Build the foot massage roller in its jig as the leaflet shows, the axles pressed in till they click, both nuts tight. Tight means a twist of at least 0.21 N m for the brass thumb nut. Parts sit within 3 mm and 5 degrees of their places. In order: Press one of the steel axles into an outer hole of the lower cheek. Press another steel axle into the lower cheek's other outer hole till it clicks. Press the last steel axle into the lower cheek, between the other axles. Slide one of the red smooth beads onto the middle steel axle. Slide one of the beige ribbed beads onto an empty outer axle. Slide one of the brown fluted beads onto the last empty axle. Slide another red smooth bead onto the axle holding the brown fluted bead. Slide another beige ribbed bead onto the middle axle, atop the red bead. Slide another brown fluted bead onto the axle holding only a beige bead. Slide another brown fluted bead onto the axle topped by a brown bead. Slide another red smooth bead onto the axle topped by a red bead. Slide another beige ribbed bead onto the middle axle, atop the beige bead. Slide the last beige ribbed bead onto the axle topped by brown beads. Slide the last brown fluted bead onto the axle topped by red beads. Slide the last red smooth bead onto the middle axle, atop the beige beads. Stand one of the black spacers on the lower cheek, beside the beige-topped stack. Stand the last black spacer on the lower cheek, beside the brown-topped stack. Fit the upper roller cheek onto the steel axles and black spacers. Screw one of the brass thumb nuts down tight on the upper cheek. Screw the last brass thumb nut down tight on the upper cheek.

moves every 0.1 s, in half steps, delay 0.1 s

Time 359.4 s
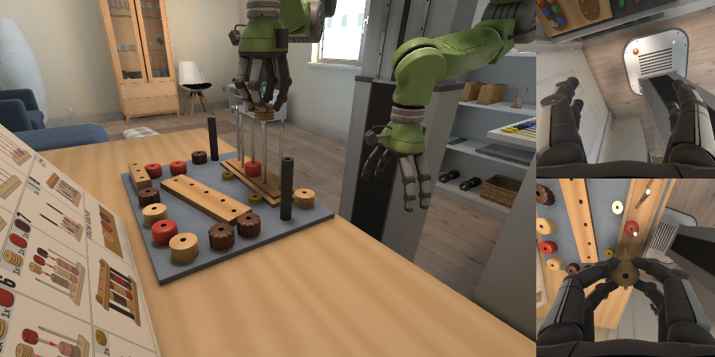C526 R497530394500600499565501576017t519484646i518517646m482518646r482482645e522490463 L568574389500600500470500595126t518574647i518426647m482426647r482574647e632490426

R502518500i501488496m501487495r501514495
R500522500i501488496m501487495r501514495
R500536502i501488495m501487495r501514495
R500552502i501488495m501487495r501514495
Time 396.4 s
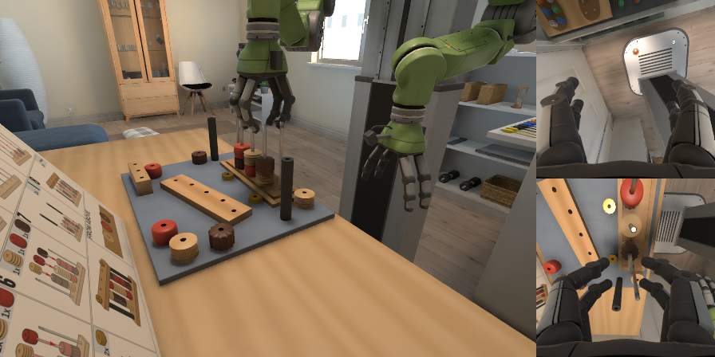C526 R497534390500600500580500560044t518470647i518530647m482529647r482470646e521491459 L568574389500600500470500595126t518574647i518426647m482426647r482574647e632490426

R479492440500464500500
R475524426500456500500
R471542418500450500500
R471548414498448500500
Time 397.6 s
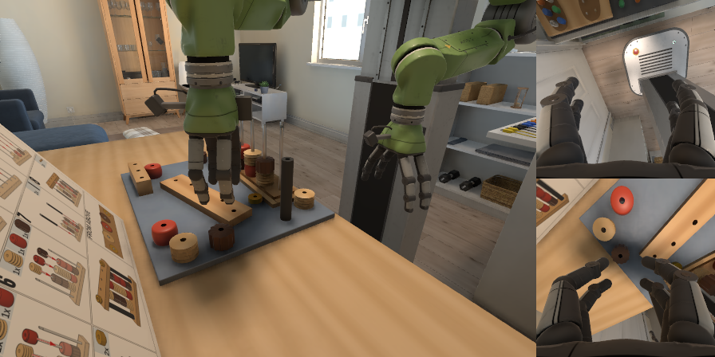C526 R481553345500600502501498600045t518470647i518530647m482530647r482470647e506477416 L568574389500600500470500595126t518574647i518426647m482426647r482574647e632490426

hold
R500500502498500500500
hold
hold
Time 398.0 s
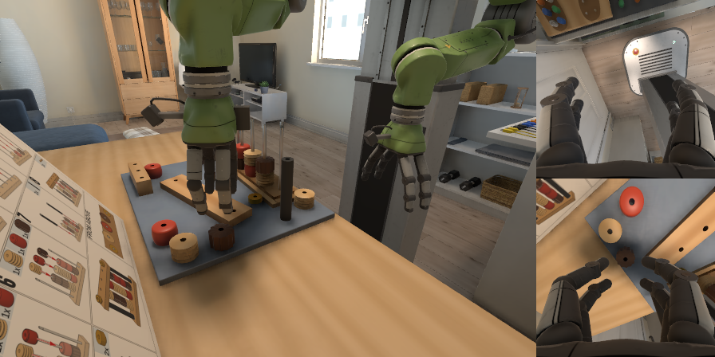C526 R481555344500600500497500600045t518470647i518530647m482530647r482470647e506476415 L568574389500600500470500595126t518574647i518426647m482426647r482574647e632490426

L500500502
R502508502e500506500 L500510502e500510500
R502522502e500520498 L500524502e500524500
R500532502e500534500 L502532502e500534500
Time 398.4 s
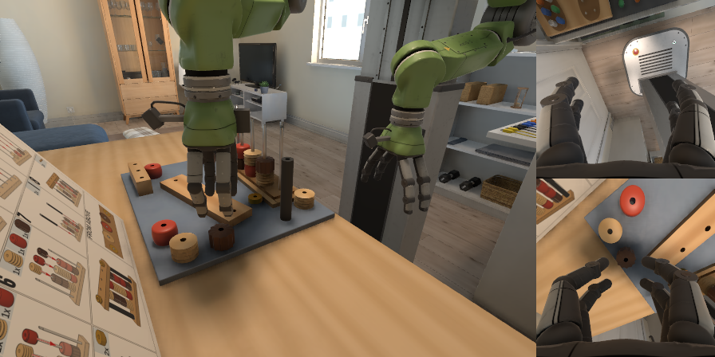C526 R481556344500600500498500600045t518470647i518530647m482530647r482470647e506477415 L568576389500600500470500595126t518574647i518426647m482426647r482574647e632491426

R500528502e500532500 L502528502e502532500
R500516502e500520500 L500516502e502520500
hold
L500500504
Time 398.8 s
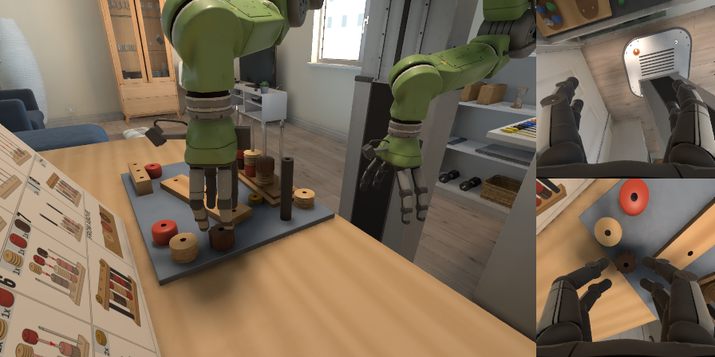C526 R481562344500600500497500600045t518470647i518530647m482530647r482470647e506483415 L568581389500600500470500595126t518574647i518426647m482426647r482574647e632498426

hold
hold
R500502504t500501500i500499500m500499500r500501500
R500516504t500506500i500493500m500494500r500507500
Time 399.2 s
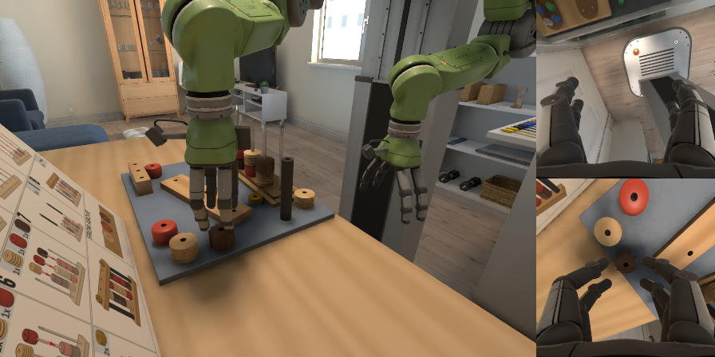C526 R481562344500600500497500600044t518470647i518530647m482529647r482470647e506483415 L568581389500600500470500595126t518574647i518426647m482426647r482574647e632498426

R502530504t500512500i500488500m500488500r500512500
R502534504t500512500i500488500m500488500r500512500
R502534504t500503499i500495499m500495499r500505499
R500524502t500508497i500487496m500488496r500513496
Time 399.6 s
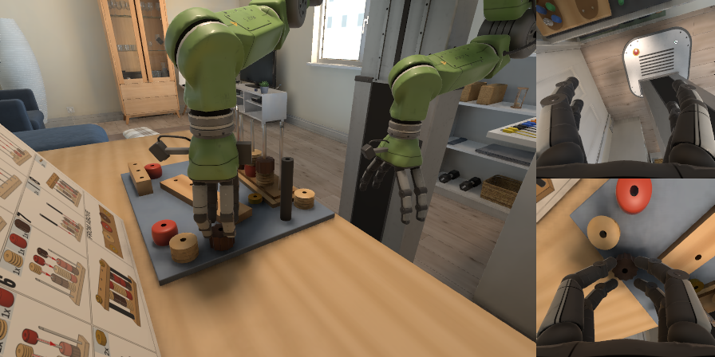C526 R481568344500600500497500600022t518481647i518519647m482519647r482481647e505483414 L568581389500600500470500595126t518574647i518426647m482426647r482574647e632498426

R502516504t500502499i500497499m500497499r500503499
Rt500508498i500489497m500490497r500511497
Rt500513496i500481493m500482493r500518493
R500506504t500516494i500476490m500477491r500523491
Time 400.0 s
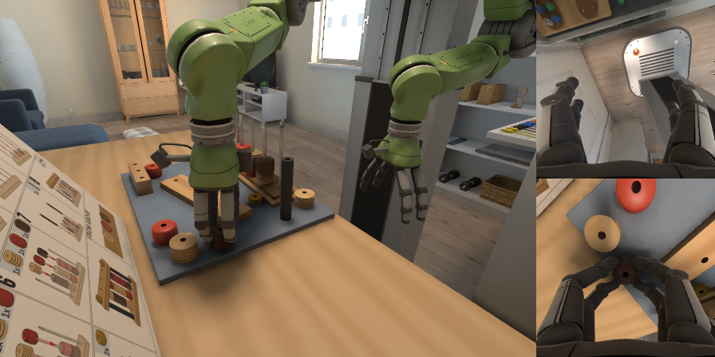C526 R481570344500600500498500600019t519483646i518518646m482517646r482483646e505482413 L568581389500600500470500595126t518574647i518426647m482426647r482574647e632498426

hold
Rr500521491
hold
Ri500478490m500479491
hold
R500504504
R500494504e500492500 L500490500e500490502
R500480504e500476500 L500474500e500474502
R500466502e500464500 L500466502e500464500
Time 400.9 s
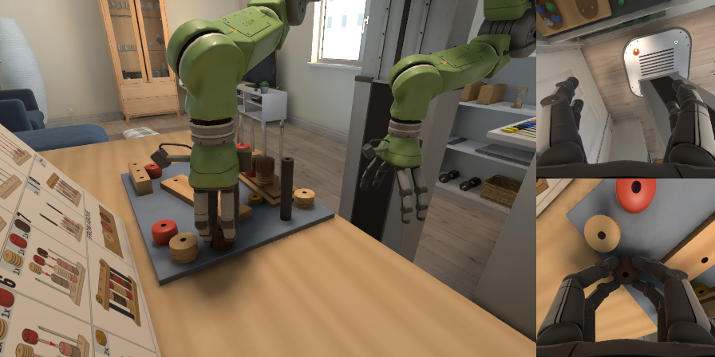C526 R481570344500600500497500600018t519483646i518517646m482516646r482484646e505482413 L568581389500600500470500595126t518574647i518426647m482426647r482574647e632497426

R500466504i500479492m500480492r500520492e500466500 L500468504e500468500
R502478504e500480500 L502480504e500482500
Re500494500 Le500494500
hold
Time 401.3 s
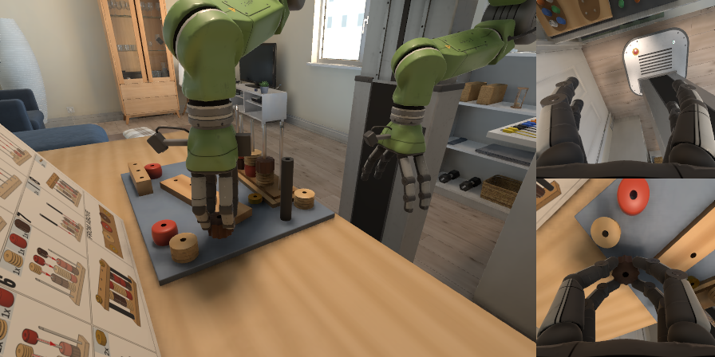C526 R481564344500600500497500600018t519483646i518517646m482516646r482484646e505475413 L568574389500600500470500595126t518574647i518426647m482426647r482574647e632490426

Rt499513495
Ri501479491m501481492r501519492
Ri501480491m501481492r501519492
R504488514500502500500m501481492r501519492e508532522
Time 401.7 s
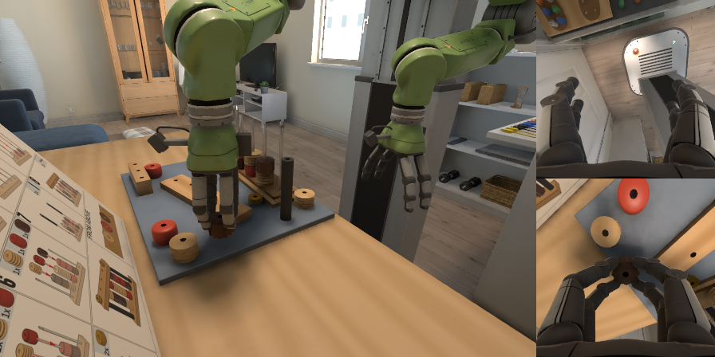C526 R481564344500600500498500600018t519483646i518517646m482516646r482484646e505475413 L568574389500600500470500595126t518574647i518426647m482426647r482574647e632490426

R512472534500506500500i501480492m501481493
R517458556500512500500
R523446572500516500500
R527440580502518500500
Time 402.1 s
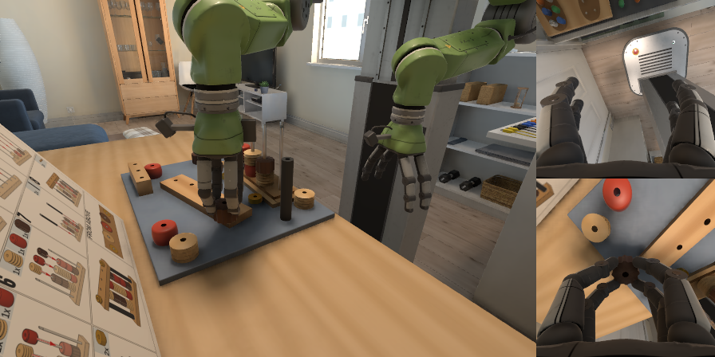C526 R483559350500600499502501600018t519483646i518517646m482516646r482484646e508486423 L568574389500600500470500595126t518574647i518426647m482426647r482574647e632490426

R527440580502518500500t499512495i501480492m501482492r501518492 L500500502
R527440576502518500500
R525440576504518498500i501481492m501482493r501518493
R525440576504518498500
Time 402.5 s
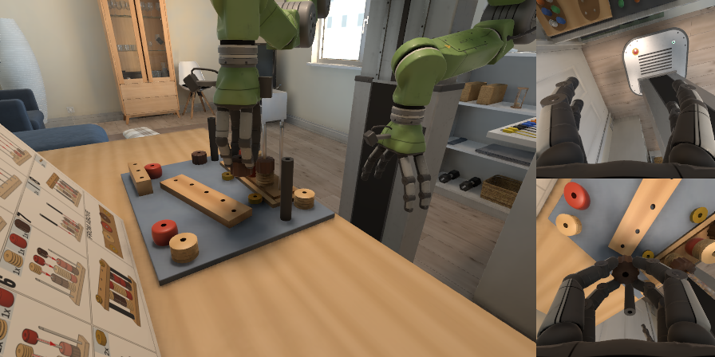C526 R489546367499600498516502599018t519483646i518517646m482516646r482484646e515493441 L568574389500600500470500595126t518574647i518426647m482426647r482574647e632491426

R525440578504518498500
R525448574504516498500t499513495i501480492m501482492r501518492
R523462570502516500500i501480492m501482492r501518492
R519476558502514500500i501481492m501482492r501518492e517484550 Le500502498
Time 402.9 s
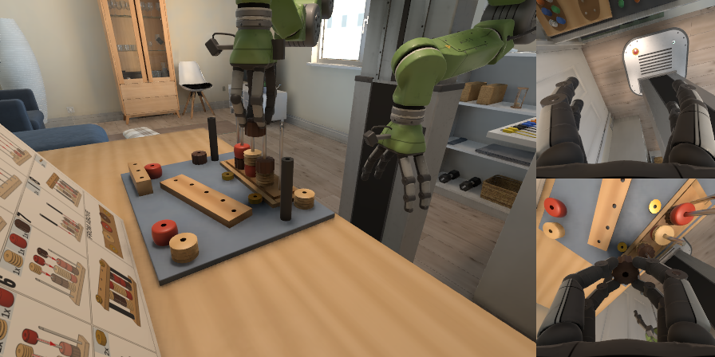C526 R494533384500600499529501596018t519483646i518517646m482516646r482483646e519492454 L568574389500600500470500595126t518574647i518426647m482426647r482574647e632491426

R515490544504510498500i501481492m501482493r501518493e514486534
R508498528504506498500i501481492m501482493r501518493e508490522 Le500502500
R502502512i501481492m501482493r501518493
Ri501481492m501482492r501518492
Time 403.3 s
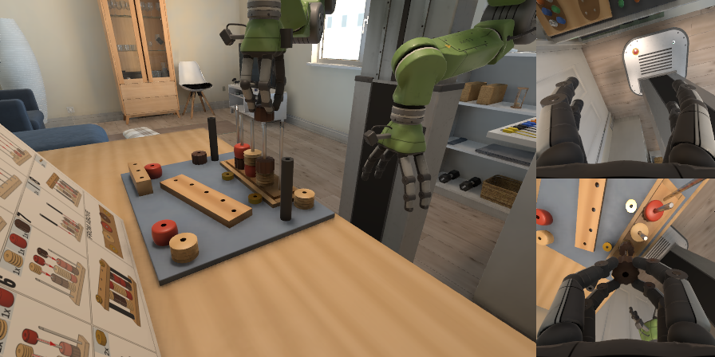C526 R498530394500600499536501593018t519483646i518517646m482516646r482483646e522490463 L568574389500600500470500595126t518574647i518426647m482426647r482574647e632491426

Rt499512495i501481492m501482492r501518492
Ri501481492m501482493r501518493
Ri501481492m501482493r501518493
Rt499513495i501480492m501482493r501518493
Ri501480492m501482492r501518492
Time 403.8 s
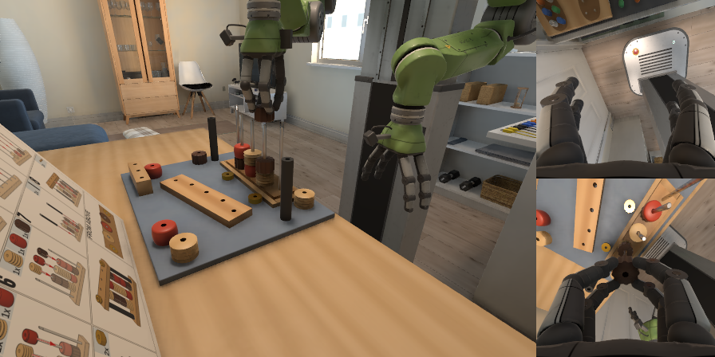C526 R498530394500600500536500593018t519483646i518517646m482516646r482483646e522490463 L568574389500600500470500595126t518574647i518426647m482426647r482574647e632491426

Ri502480492m502482492r502518492
R500500500i502481492m502482492r502518492
R500506500i502481492m502482493r502518493
R500512500i502481492m502482493r502518493
R500516502i502481492m502482493r502518493
R500528502i502481492m502482492r502518492
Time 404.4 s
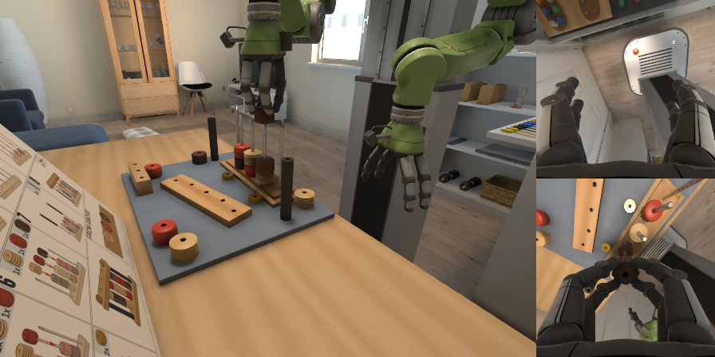C526 R498531394500600500536500593018t519483646i518517646m482516646r482483646e522491463 L568574389500600500470500595126t518574647i518426647m482426647r482574647e632491426

R500544502i502481492m502482492r502518492
R500556500t499512495i502481492m502482493r502518493
R500562500i502481492m502482493r502518493
R500558502i502480492m502482493r502518493
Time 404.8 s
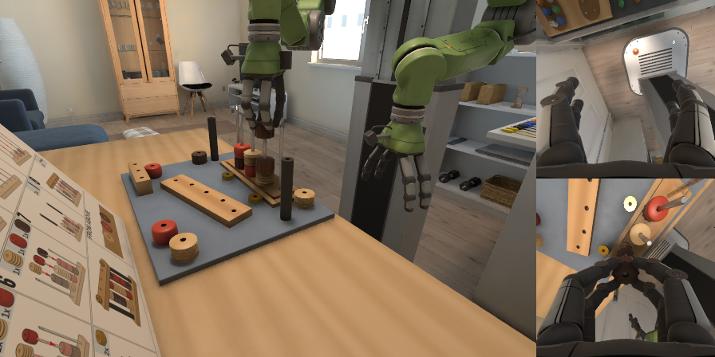C526 R498542394500600500536499593018t519483646i518517646m482516646r482483646e523497464 L568574389500600500470500595126t518574647i518426647m482426647r482574647e632491426

R500544502t499513495i502480492m502482492r502518492
R500528502i502480492m502482492r502518492
Ri502481492m502482492r502518492
Ri502481492m502482493r502518493
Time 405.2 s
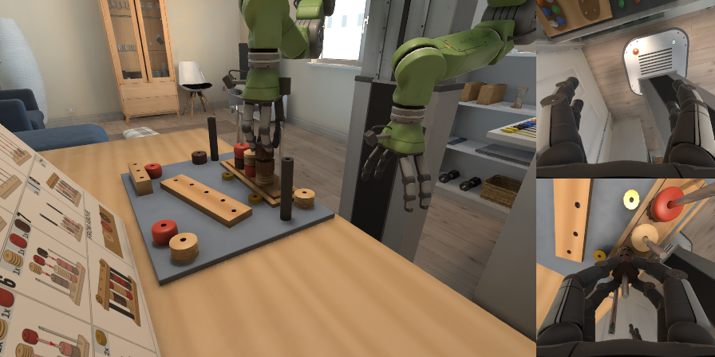C526 R498551394500600500536500593018t519483646i518517646m482516646r482483646e523500465 L568574389500600500470500595126t518574647i518426647m482426647r482574647e632491426

Ri502481492m502482493r502518493
Ri502480492m502482493r502518493
Rt499506498i501490497m501491497r501509497
Rt500499500i500499500m500499500r500501500
R500498500i500501500m500501500r500499500
Rt500499500i500501500m500501500r500499500
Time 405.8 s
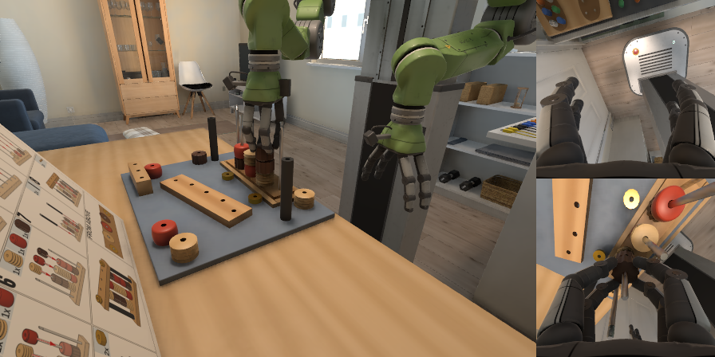C526 R498551394500600500536500593022t519481646i518519647m482518647r482482647e523500466 L568574389500600500470500595126t518574647i518426647m482426647r482574647e632491426

R500480500t500499500i500502500m500502500r500499500
R498448498t500498499i500502499m500502499r500498499
R490424490500502500500t500491500i500509500m500510500r500491500
R480416478500504500500t499488500i500512499m500513499r500488499
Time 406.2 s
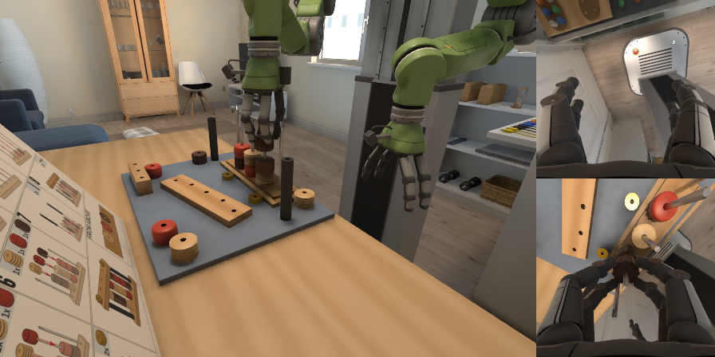C526 R497543393500600500536500593026t519479646i518521646m482521646r482480646e523498465 L568574389500600500470500595126t518574647i518426647m482426647r482574647e632491426

R465430460500506500500t499492501i500509500m500510500r500491500
R447460439502510500500t500498500i500503500m500504500r500496500
R435486427502512500500m500500501
R431498423500512500500
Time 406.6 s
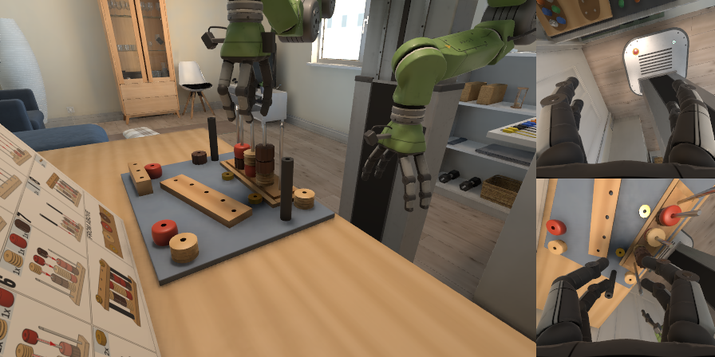C526 R488531383500600501542499591045t519470646i518531646m482531646r482470646e517490453 L568574389500600499470501595126t518574647i518426647m482426647r482574647e632491426

R431502423498510500500m500499500
R433502423498510502500
R433502425496512502500
R433504425496512502500
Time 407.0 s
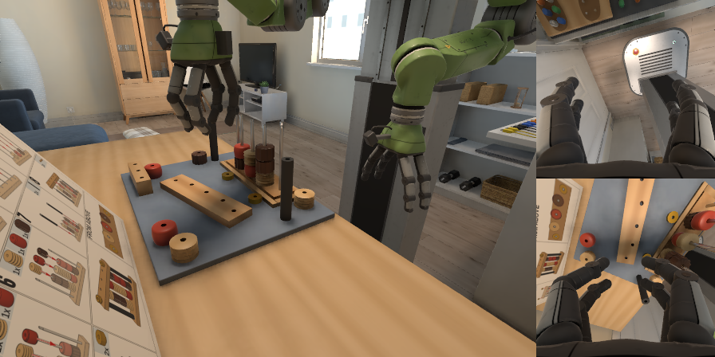C526 R473532365501600502549498587044t519470646i518530646m482530647r482470646e507484435 L568574389500600500470500595126t518574647i518426647m482426647r482574647e632491426

R437506427496512502500
R443506435496510502500
R455508449496508502500
R470512468496506502500
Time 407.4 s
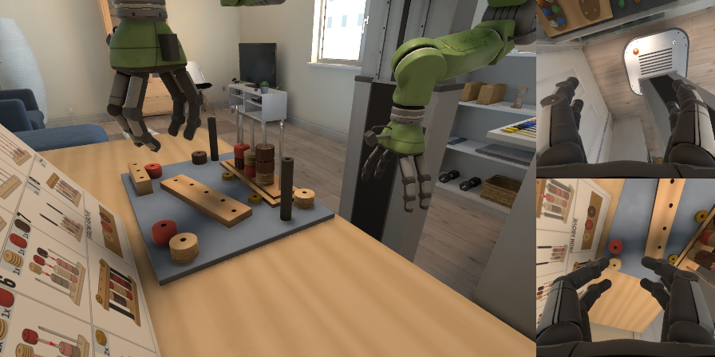C526 R460533350501600502556498583044t519470646i518530646m482530646r482470646e496472419 L568574389500600500470500595126t518574647i518426647m482426647r482574647e632491426

R484512482
R494508494
hold
hold
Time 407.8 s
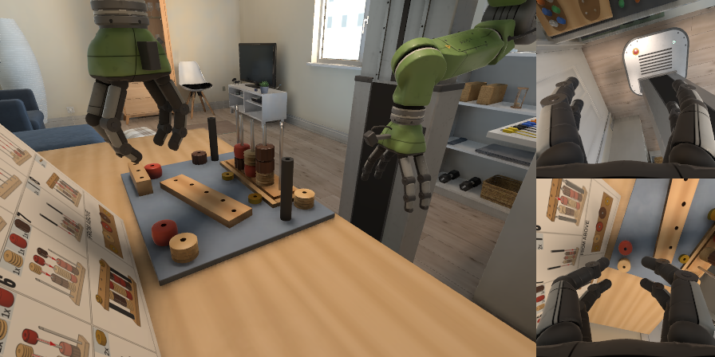C526 R456535346501600501558499582044t519470646i518530646m482530646r482470646e493466414 L568574389500600500470500595126t518574647i518426647m482426647r482574647e632491426

hold
R500502502e502506502 L500502502e498502500
R500512502e500516500 L500514502e498512500
R500528502e500526500 L500528502e498526498
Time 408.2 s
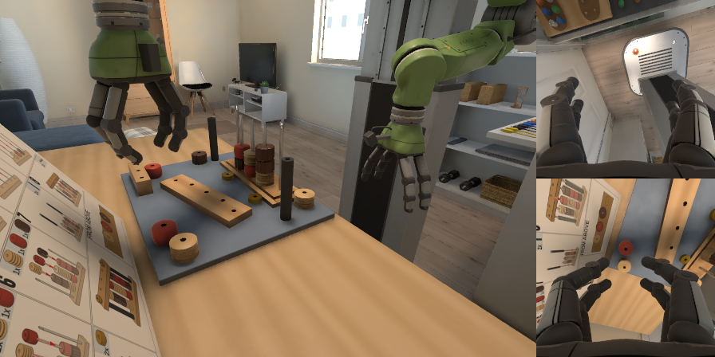C526 R456537346500600500558500582044t519470646i518530646m482530646r482470646e493468414 L568576389500600500470500595126t518574647i518426647m482426647r482574647e632492426

R500542502e500532500 L500542502e498534498
R500538502e500532500 L500538502e498534500
R502532504e502532500 L500532502e500532500
R502526504e502532502 L502528502e500530500
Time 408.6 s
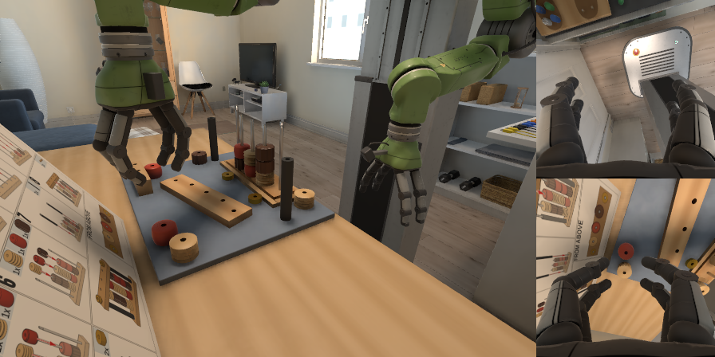C526 R456545346500600500558500582044t519470646i518530646m482530646r482470646e493473414 L568584389500600500470500595126t518574647i518426647m482426647r482574647e632497426

R502528504e500530500 L502528502e500530500
R500528502e500528500 L500528502e500530500
R500528502e500530500 L500528502e500530500
R500528502e500530500 L500528502e500530500
